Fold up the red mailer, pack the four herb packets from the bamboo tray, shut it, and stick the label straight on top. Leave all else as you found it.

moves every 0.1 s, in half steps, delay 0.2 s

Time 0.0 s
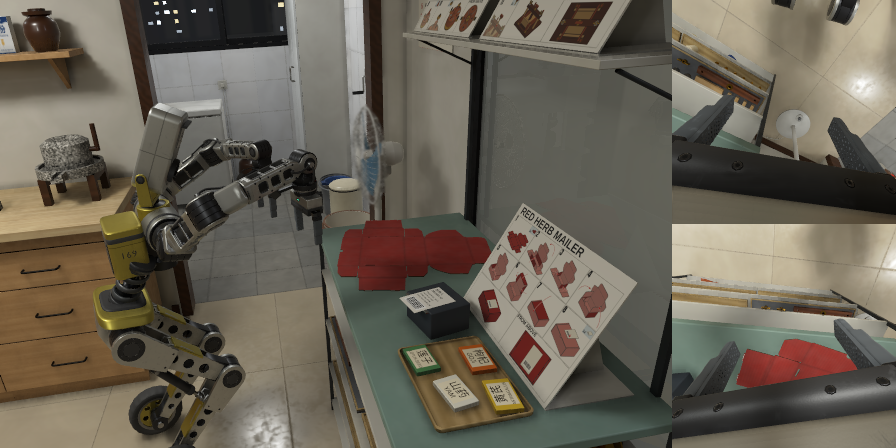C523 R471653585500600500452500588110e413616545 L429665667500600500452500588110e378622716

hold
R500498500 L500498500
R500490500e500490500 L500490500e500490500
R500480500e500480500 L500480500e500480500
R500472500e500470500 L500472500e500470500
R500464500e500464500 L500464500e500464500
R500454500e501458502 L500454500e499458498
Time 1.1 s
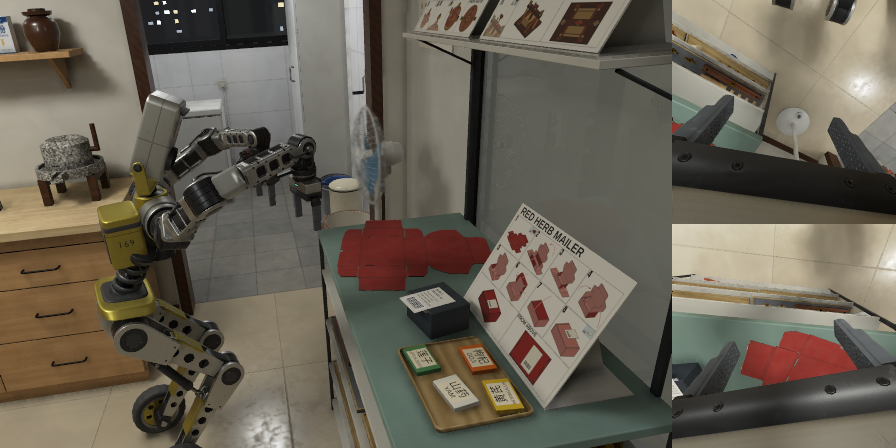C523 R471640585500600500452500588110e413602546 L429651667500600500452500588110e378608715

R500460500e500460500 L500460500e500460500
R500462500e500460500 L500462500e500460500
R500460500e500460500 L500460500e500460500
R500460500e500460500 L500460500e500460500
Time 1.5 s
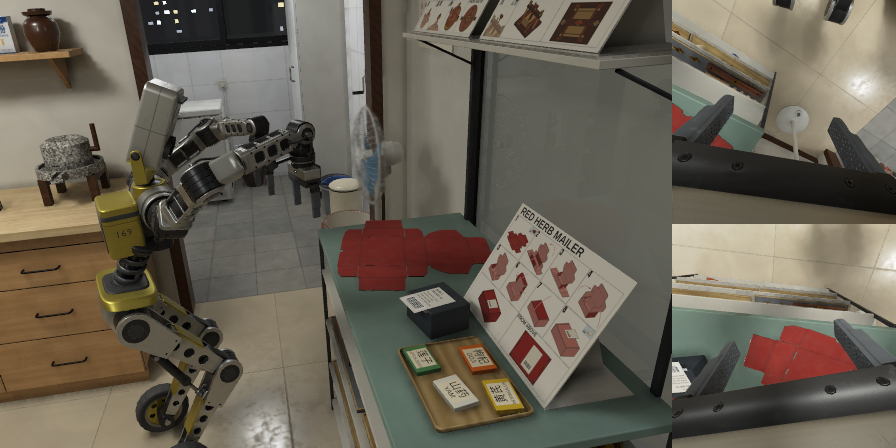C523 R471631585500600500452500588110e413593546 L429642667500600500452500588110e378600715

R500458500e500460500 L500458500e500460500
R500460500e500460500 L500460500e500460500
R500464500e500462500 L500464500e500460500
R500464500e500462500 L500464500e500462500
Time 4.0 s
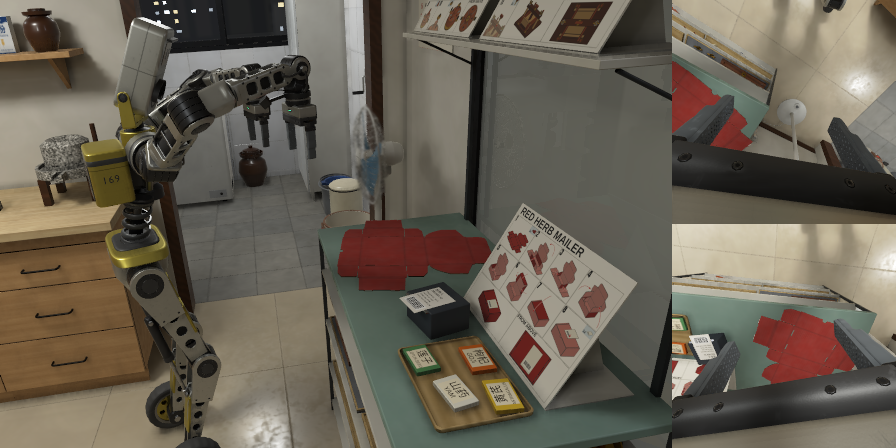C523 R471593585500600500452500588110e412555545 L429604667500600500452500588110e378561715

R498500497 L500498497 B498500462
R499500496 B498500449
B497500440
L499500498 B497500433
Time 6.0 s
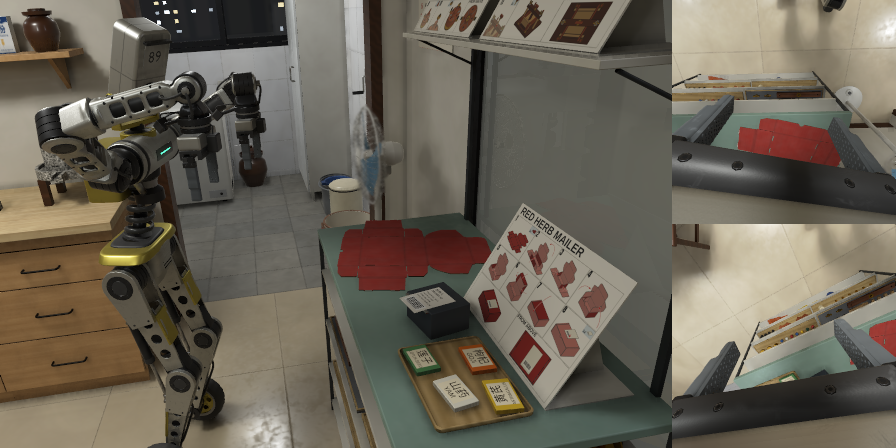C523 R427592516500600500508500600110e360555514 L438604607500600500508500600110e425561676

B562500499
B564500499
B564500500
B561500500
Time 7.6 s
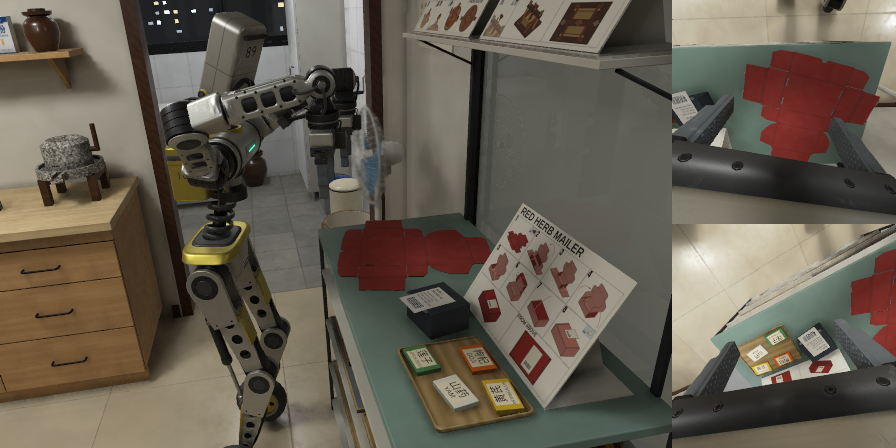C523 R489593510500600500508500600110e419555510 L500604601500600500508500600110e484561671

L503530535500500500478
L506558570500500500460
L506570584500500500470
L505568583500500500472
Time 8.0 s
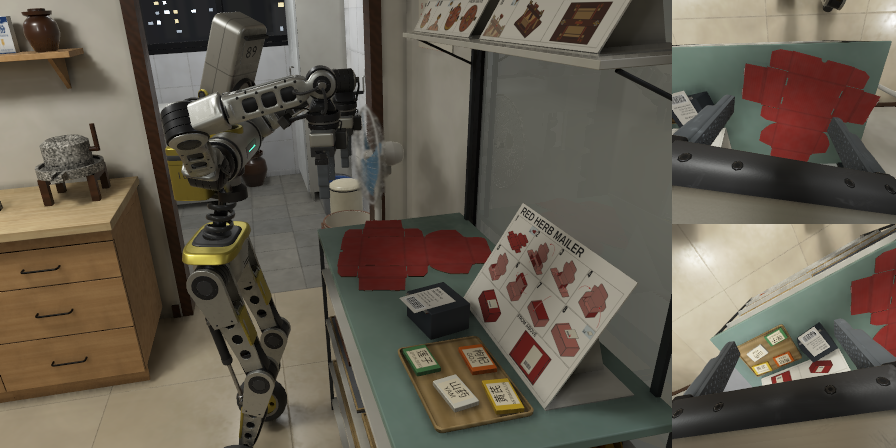C523 R489593510500600500508500600110e419555509 L500606604500600500508500600095e485562674

L504570581e503532584
L504570581500500500477e497530581
L504568581e491532577
L504570581501500502481e489538574
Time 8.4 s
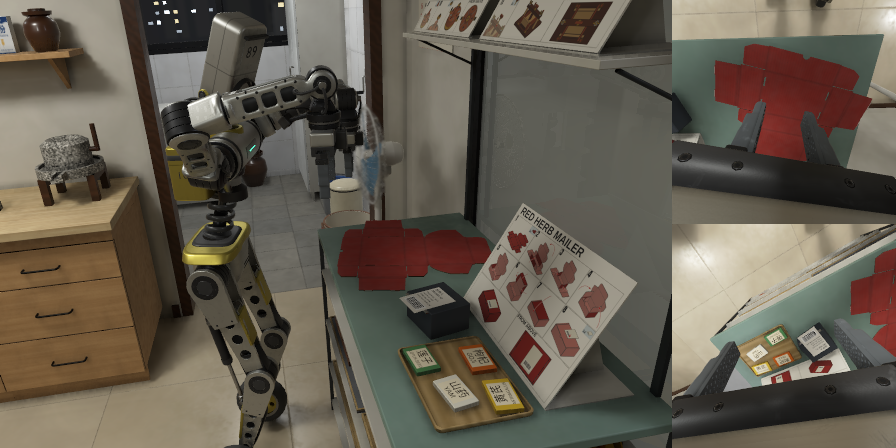C523 R489592510500600500508500600110e419555509 L502624624500600500508500600027e488571698

L505570580e485540572
L505570580e480538568
L503570579e475536567
L504572578500502500500e471536565
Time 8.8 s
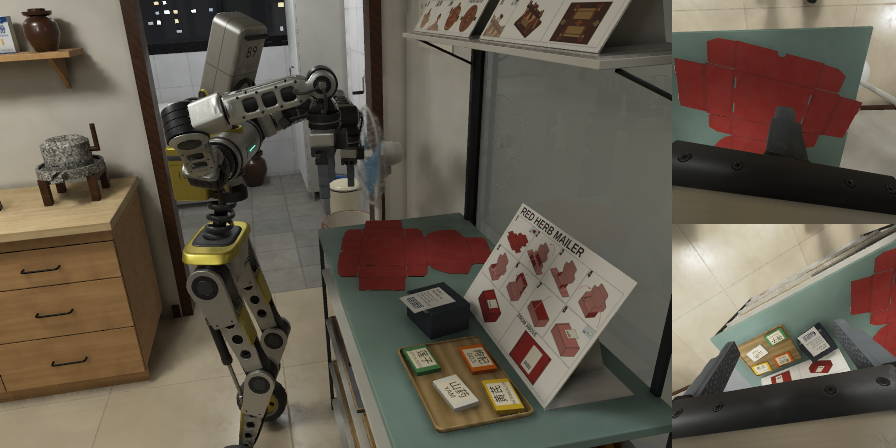C523 R489592510500600500508500600110e419555509 L503637640500600500508500600000e486577710

L506572577
L506574577
L503574576
L505574575
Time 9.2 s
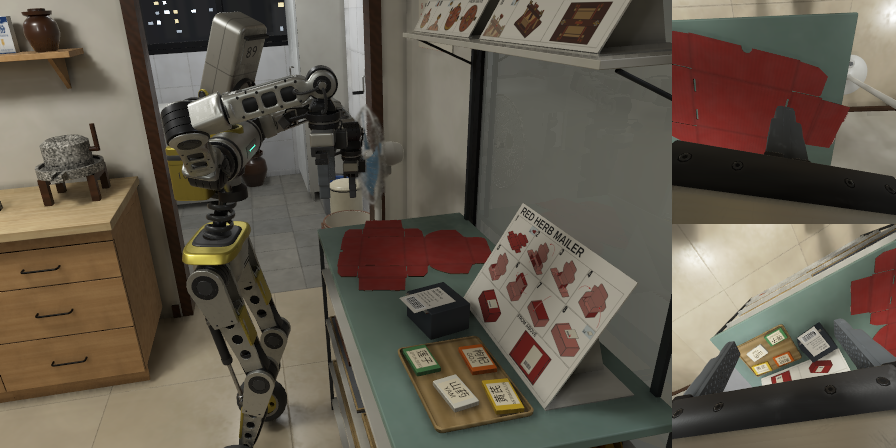C523 R489592510500600500508500600110e419555509 L504653657500600500509500600000e480586724

L505578573
L504580568e469528532
L502574555e479522522
L502564538e488518511
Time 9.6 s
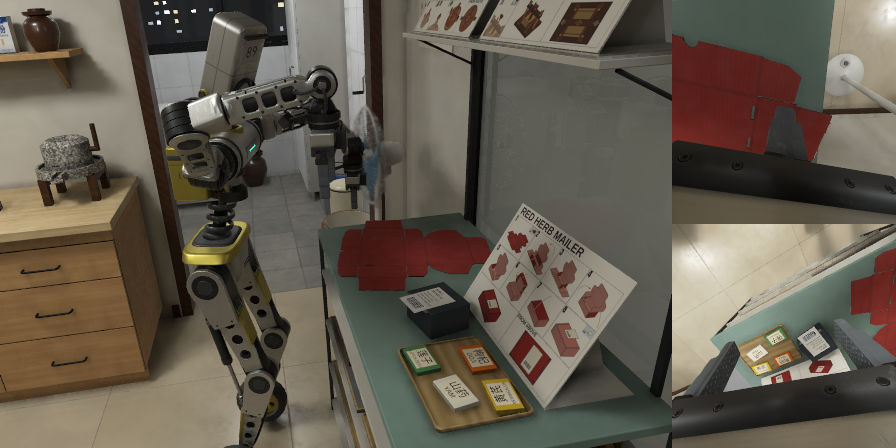C523 R489592510500600500508500600110e419555509 L505672675500600500509500600000e470595736

L501538519e497514502
L500514507
hold
L500498500
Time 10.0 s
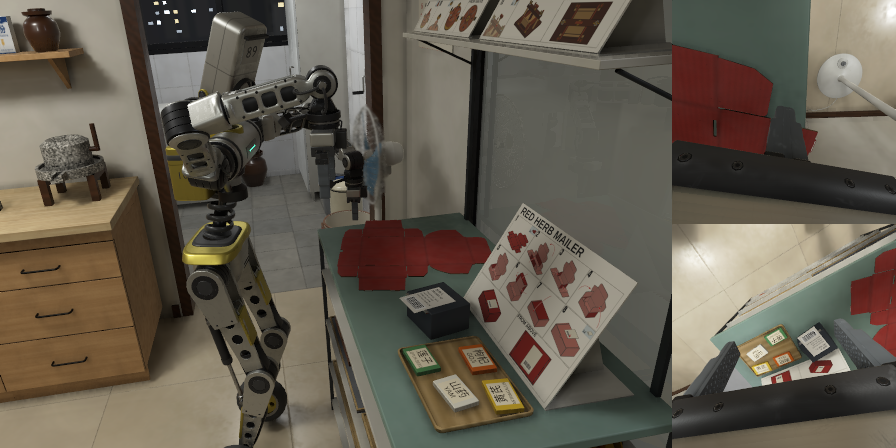C523 R489592510500600500508500600110e419555509 L506683682500600500509500600000e469598737

hold
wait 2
R497504495500502500500
R491508487502508499500
R484516477503512500500
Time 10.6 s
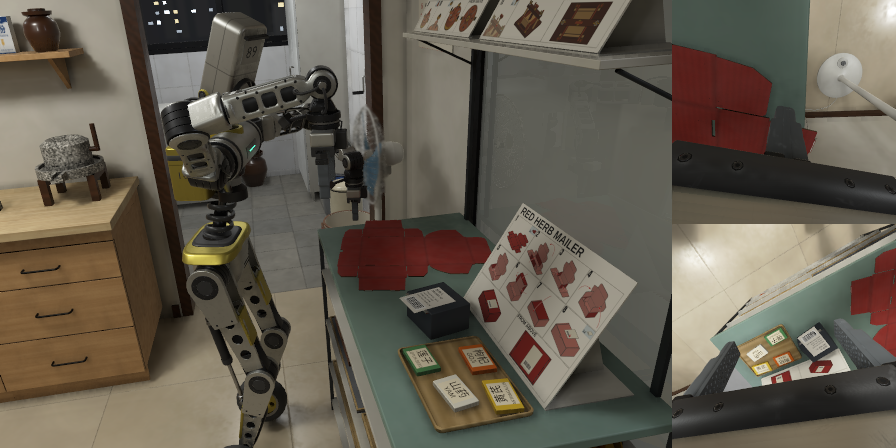C523 R489593510500600500509500600110e419555509 L506683683500600500509500600000e469598737

R479524471504516499500e478518486
R476532466504520499500e473524483
R472542464507522500500e469534478
R469554463510524500500e470544475
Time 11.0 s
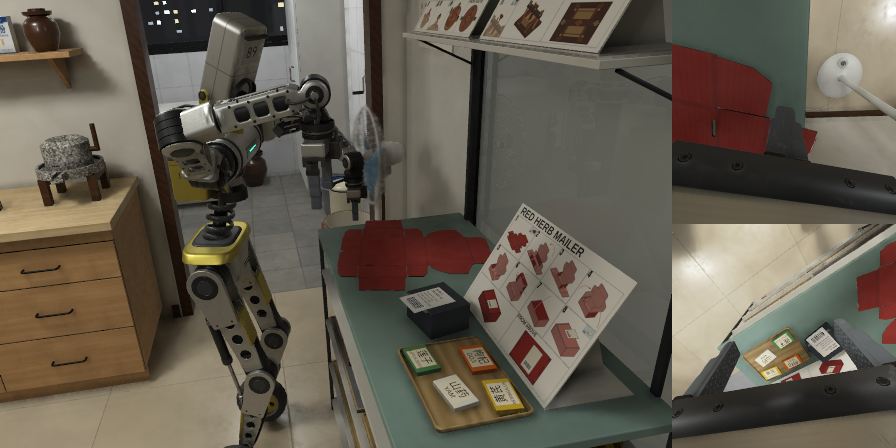C523 R484598504501600503521497598110e414559506 L506683682500600500509500600000e469598737

R470564468511526502500e470552475
R471574477512526503500e473560475
R476586490513524505500
R485594506516522506500
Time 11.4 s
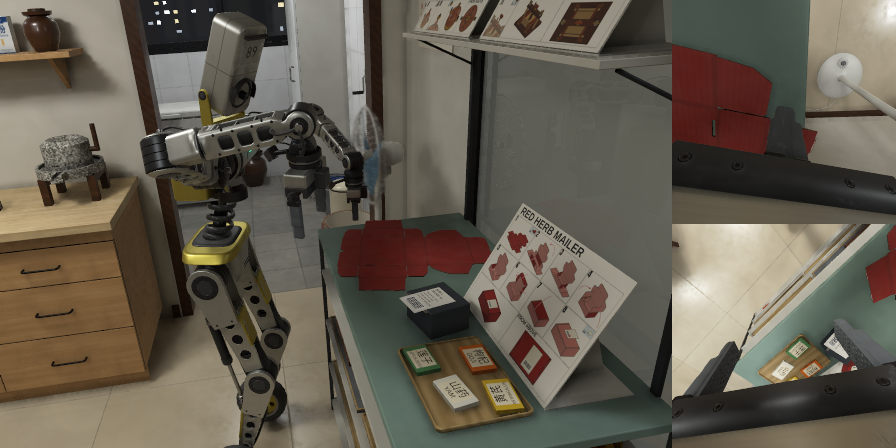C523 R478611497501599511539489591110e407571501 L506683682500600500509500600000e469598737

R495600521517518507500e494578482
R506602540517512507500e511584485
R517598562516508508500e523586488
R528592581515504507500e535586494
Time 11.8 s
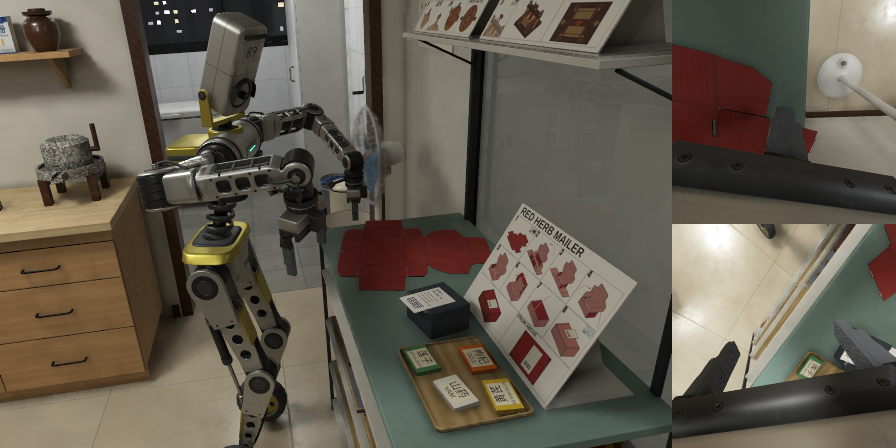C523 R477633502499597524552480583110e406588496 L506683682500600500509500600000e469598737

R534584596512498506500e547580501
R541570609509492506500e560572509
R546554622505488504500e575560515
R543544629502484503500e581546521
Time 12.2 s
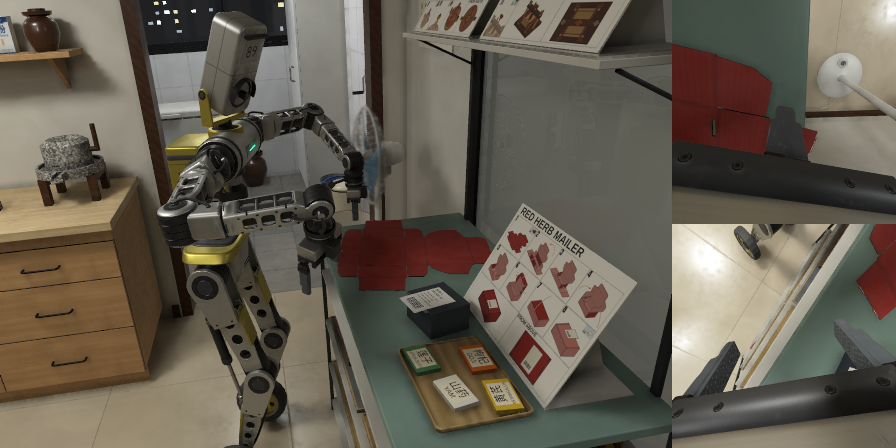C523 R484651522493594533552475582110e416606497 L506683682500600500509500600000e469598737

R539530627497480500500e585534525
R534520623493480497500e585520530
R526510619491478494500e583508534
R519504609488478494500e580498536
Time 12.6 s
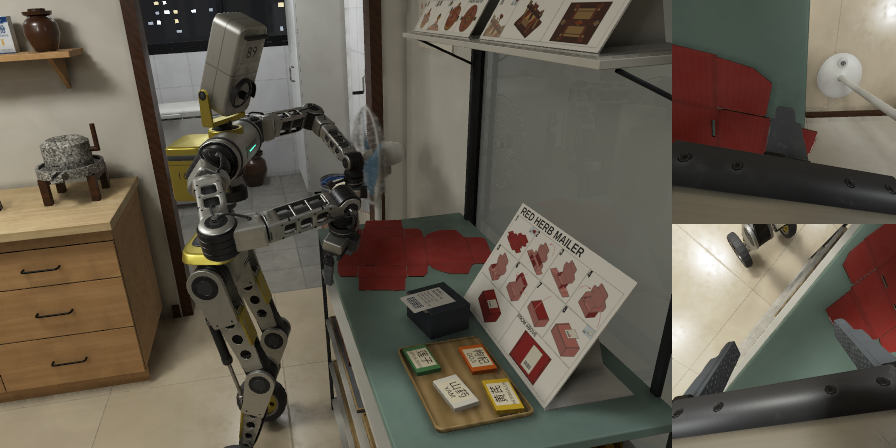C523 R493659550488595530541477589110e435614502 L506683682500600500509500600000e469598737

R513500597486480490500e578486540
R509498585485480489500e570478539
R505496573485482489500e562474539
R503496559485484489500e553474536
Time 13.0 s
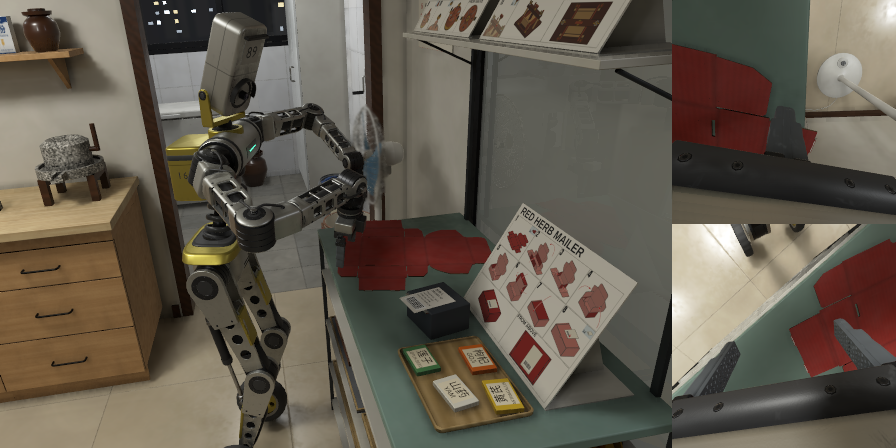C523 R496659571490598517524486596110e452612510 L506683682500600500509500600000e469598737

R501496546486486490500e543476533
R500498537487488492500e535478529
R500498527489490491500e529478526
R500498520493494493500e519478516
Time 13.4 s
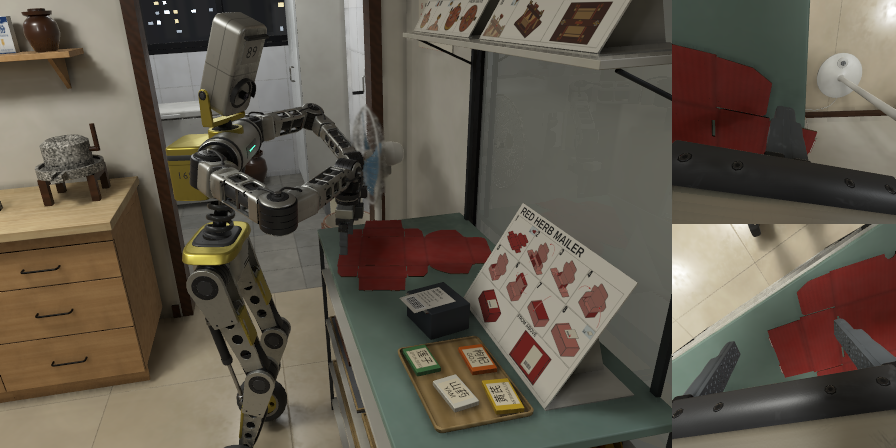C523 R497658581495600506514495599110e460607516 L506683682500600500509500600000e469598737

R499498513495496496500
hold
R500500503499498498500
R500500500
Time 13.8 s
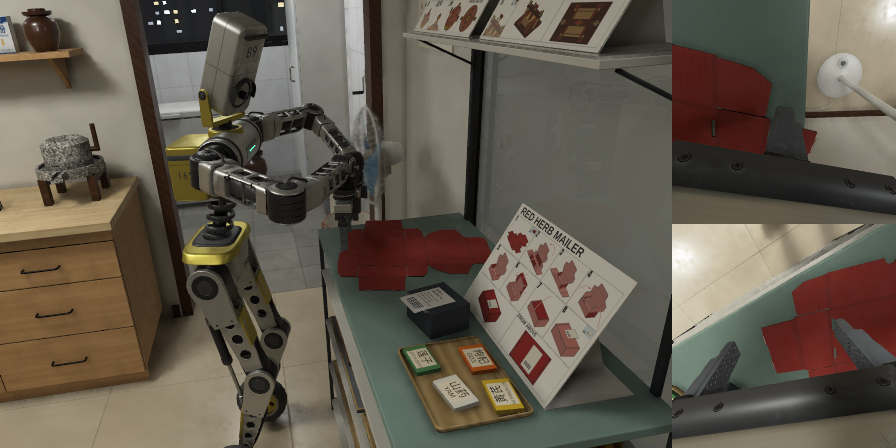C523 R497658585499600500509500600110e465603521 L506683682500600500509500600000e469598737

hold
hold
R500516500500500500460
R500534500500500500460
R500542500501500502460
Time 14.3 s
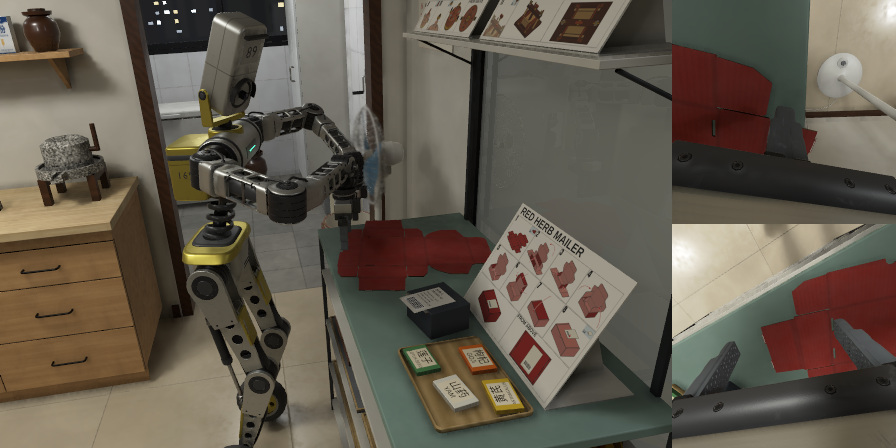C523 R497658585500600500509500600110e465604521 L506683682500600500509500600000e469598737

R500544500500502500460
R500550500500502500460
R500558500500500500460
R500570500
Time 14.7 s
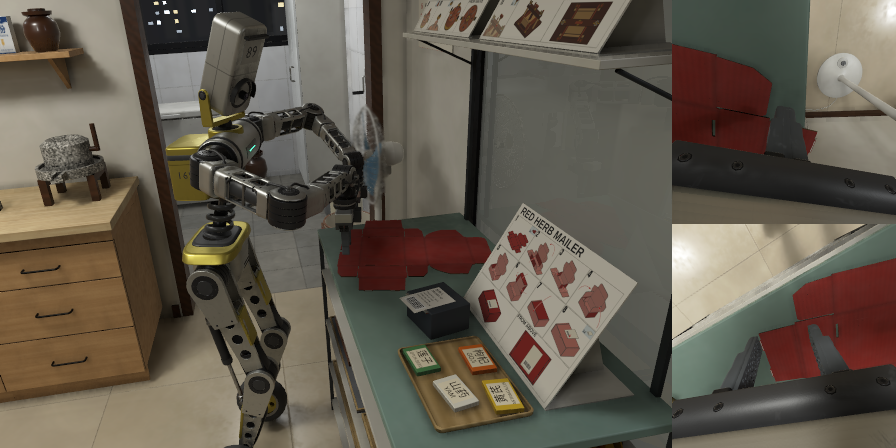C523 R497668585500600500510500600030e465609521 L506683682500600500509500600000e469598737

R498574501e499530508
R498548501e500512503
R500516500502500499500e499500498
Re498500497
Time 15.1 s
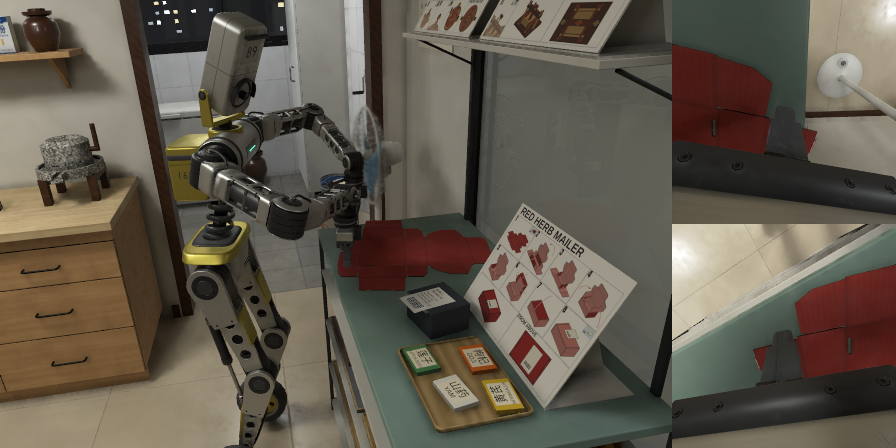C523 R497681585499600500509500600000e465614522 L506683682500600500509500600000e469598737

hold
R500502500 L499504498
R498520504 L498522497
R497540507 L497540492
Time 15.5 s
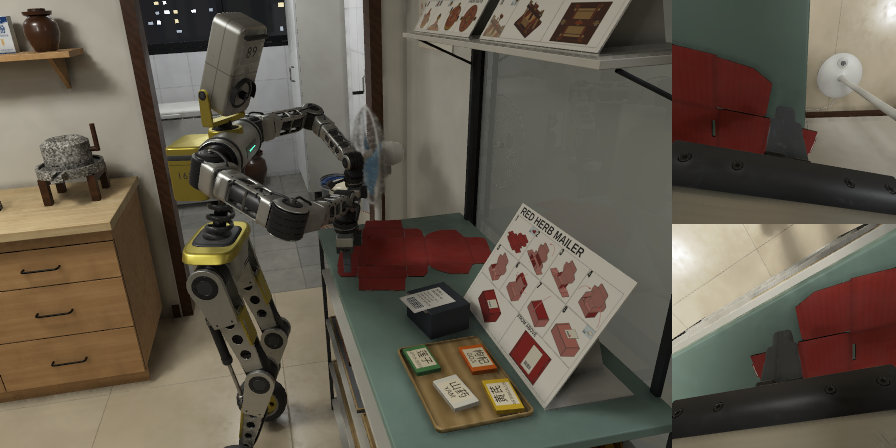C523 R497683585500600500509500600000e464614522 L506683682500600500509500600000e469599737

R499540506 L498538494
R500528503 L499526498
R500512500 L498514501
R500504500
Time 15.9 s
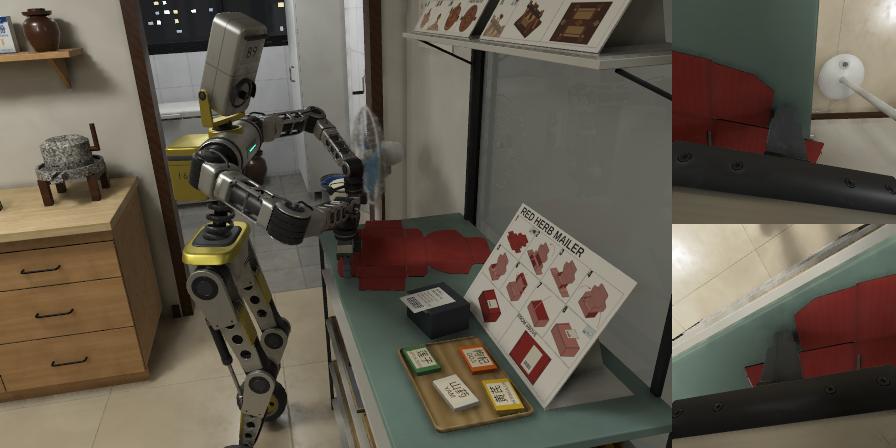C523 R497690586500600500510500600000e465618524 L505690681500600500509500600000e471602735

L500504500
hold
L499504498
R500502510 L499504491
R501502519 L499502481
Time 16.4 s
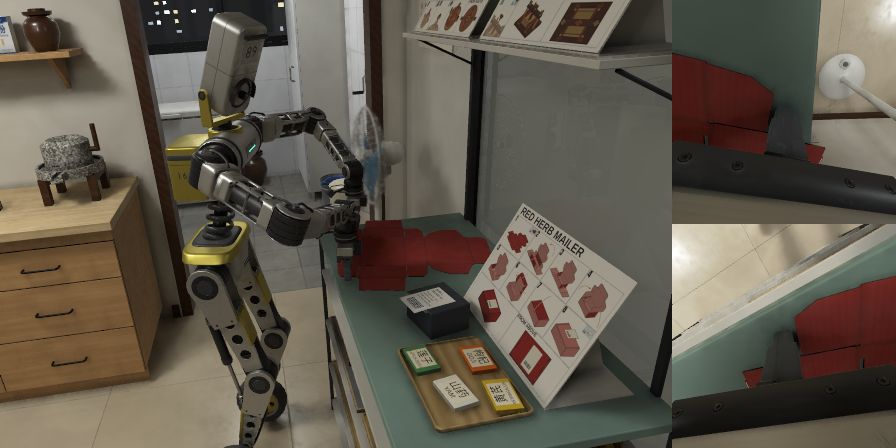C523 R497691587500600500509499600000e465618524 L505691681500600500509500600000e471602735

R502498516 L499498481
R502492506 L499494491
R502484506504500499500 L500486493496500501500
R500480507 L500480493
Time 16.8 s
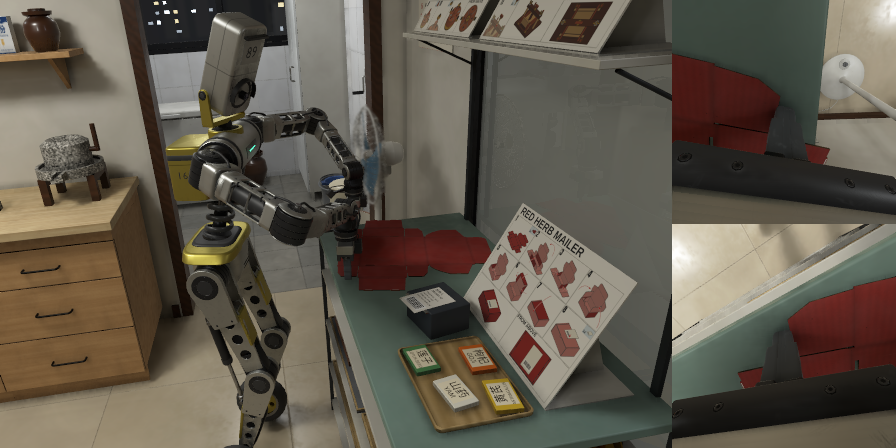C523 R497690588500600499510501600000e466618526 L505690680500600501509499600000e472602734

R500478510504500499500 L499476491494500499500
R501474512507500500500 L499474488493500500500
R500472514 L500474486
R502476513506500498500 L500478486496502501500
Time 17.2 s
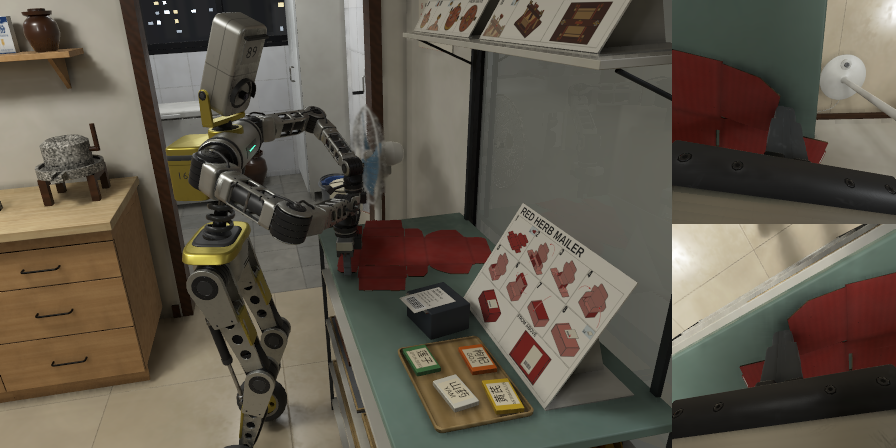C523 R497687589500600501510499600000e466617525 L505687679500600499509501600000e471601735

R501498504503500500500 L499498496e500496500
R500518490498500501500 L501520509500500500500e502498499
R499522481496500501500 L503524518504500499500e500504500
R496516478496500501500 L502514520504500499500e497504502
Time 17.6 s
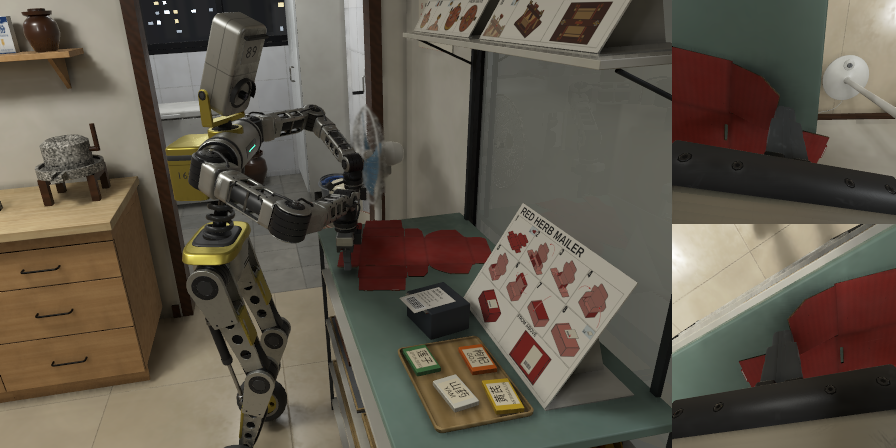C523 R497685589500600503510497599000e465616524 L505685679499600497509503600000e470600736

R497508485497500500500 L500504517
R501502494 L500502507
hold
hold
